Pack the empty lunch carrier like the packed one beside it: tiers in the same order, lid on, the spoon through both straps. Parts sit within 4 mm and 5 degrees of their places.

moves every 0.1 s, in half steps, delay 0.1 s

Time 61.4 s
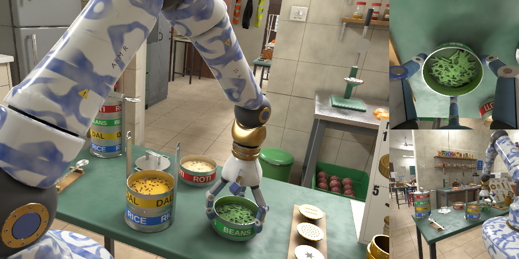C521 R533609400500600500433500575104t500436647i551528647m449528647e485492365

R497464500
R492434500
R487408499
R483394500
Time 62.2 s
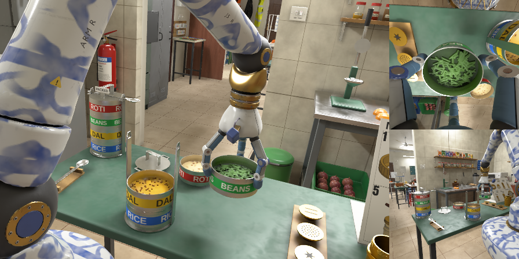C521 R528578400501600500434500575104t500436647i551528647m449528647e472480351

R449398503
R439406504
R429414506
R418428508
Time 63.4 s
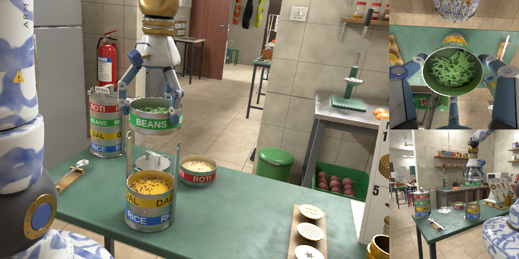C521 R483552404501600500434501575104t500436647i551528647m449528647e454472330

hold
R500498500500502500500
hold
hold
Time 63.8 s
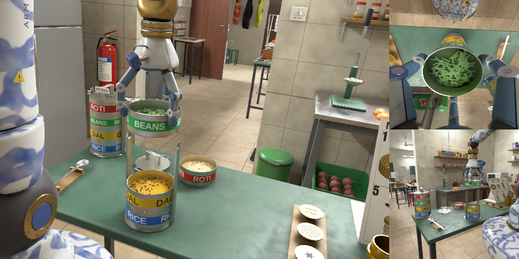C521 R483552404501600500434501575104t500436647i551528647m449528647e454472330

hold
R500510500
R500522500
R500528500i481492499m519492500
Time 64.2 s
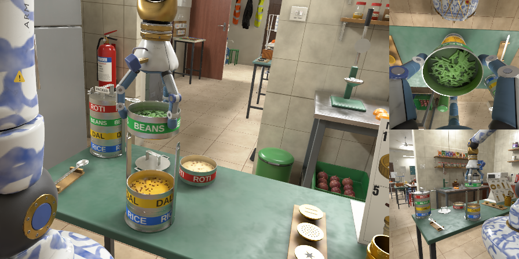C521 R483554404501600500434501575104t500436647i551528647m449528647e454472330

R500530500
R499536499
R500542500
R500556500
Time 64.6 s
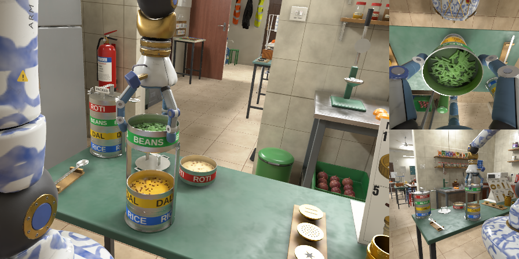C521 R482562404501600500434501575104t500436647i551529647m449528647e454472332

R500568500
R500574500
R500568500
R500550500
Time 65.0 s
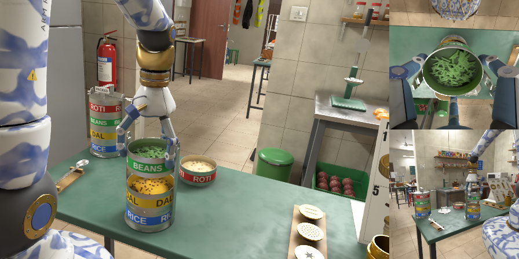C521 R483579404501600500434501575104t500436647i551529647m449528647e457474340

R499534499
R500522497
R501516499
R500508500
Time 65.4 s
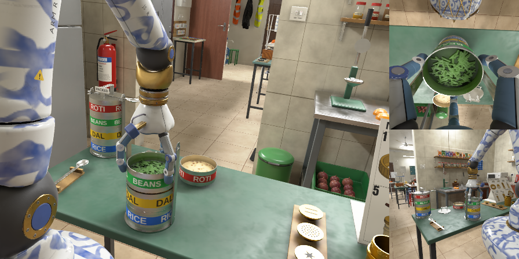C521 R483586404501600500434500575104t500436647i551529647m449528647e458475343

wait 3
Rm519493499
hold
hold
R500502500t500505501i490496500m510496500
Rt500499500i499500500m500499500
Ri501500500m499500500
Rt500499500i501501500m499501500
Rt500498500i502501500m499501500
Rt500497500i502501500m498502500
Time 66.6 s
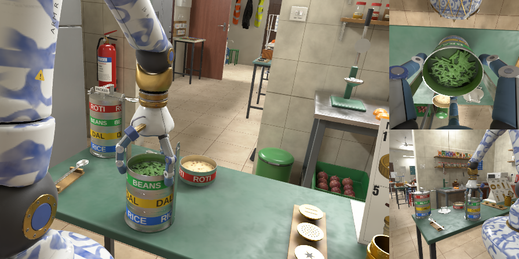C521 R482586404501600500434500575108t500435647i553530646m447529647e458475343

Rt500493499i508505500m493505500
Rt500493499i510506500m490506500
Rm492505500
hold
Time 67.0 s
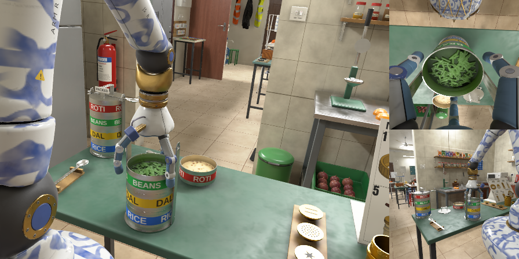C521 R482586404501600500434500575126t500427646i561535647m439534647e458475344

Ri501501500
Rt500501500
Rt500501500
hold
R500488500
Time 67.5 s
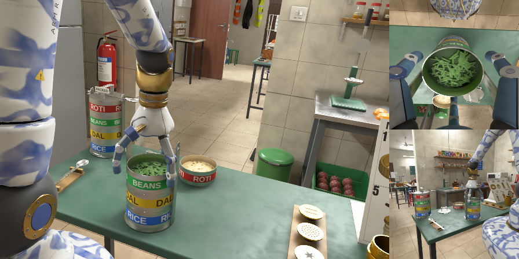C521 R482586404501600500434500575130t500427646i563536647m437536647e458475344

R500466500
R500436500
R500410500
R506402508
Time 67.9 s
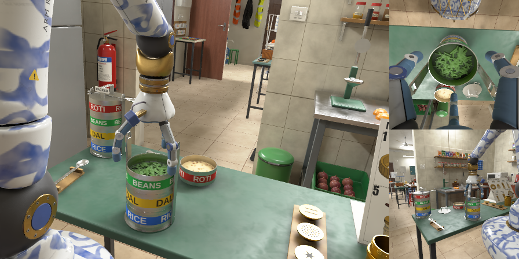C521 R482573404501600500434500575130t500427646i563536647m437536647e456473336

R514402523
R527426547
R542462574
R552500589
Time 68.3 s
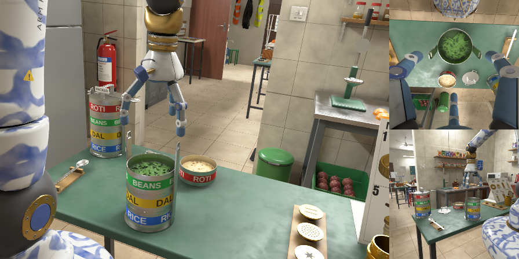C521 R488557413501600500434501575130t500427646i563536647m437536647e458474341

R552530589e528532596
R551548585
R548558582
R549564578
